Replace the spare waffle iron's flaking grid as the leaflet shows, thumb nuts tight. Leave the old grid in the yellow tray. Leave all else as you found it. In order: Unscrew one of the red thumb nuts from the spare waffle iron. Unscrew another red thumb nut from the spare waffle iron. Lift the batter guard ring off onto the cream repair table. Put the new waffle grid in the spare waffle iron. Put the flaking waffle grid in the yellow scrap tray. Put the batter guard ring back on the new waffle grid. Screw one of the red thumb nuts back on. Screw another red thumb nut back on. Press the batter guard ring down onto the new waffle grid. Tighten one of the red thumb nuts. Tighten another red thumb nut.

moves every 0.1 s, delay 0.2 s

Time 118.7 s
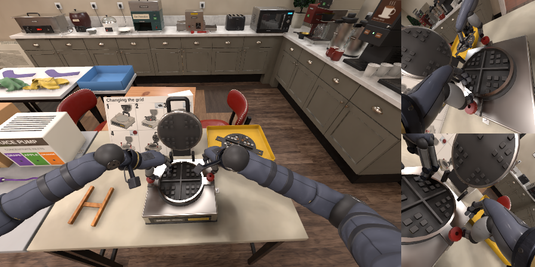C544 R513637339498600504463495593034t513527623i523576625m507576625r490540566l478539560e596608285 L464637329503600503424504435031t516470622i524423625m506424625r490459566l478461559e382592263

R483500491500497500500t503491501 L482502510500493500500t497513501
R481500497500497500500t506495501 L488501516500493500500t494509500e500496503
R484500505500497500500t508500501 L497500519500493500500t493504500
R487500512500497500500t507504501 L506500518500494500500t494499500
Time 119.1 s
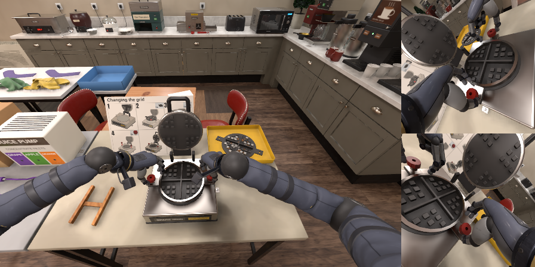C544 R510638333498600504458496591050t508511624i523576625m507576625r490540566l478539560e597610285 L457637331503600503432504427049t522488624i524423625m506424625r490459566l478461559e380591259

R494500518500497500500t505508500 L513500513500494500500t495495500
R502500521t503511500 L518500509501493500500t498491500
R510500517501498501500t499512499 L518500501501493500500t502488500
R517500509501497501500t494510499 L516500491500493499500t507487501
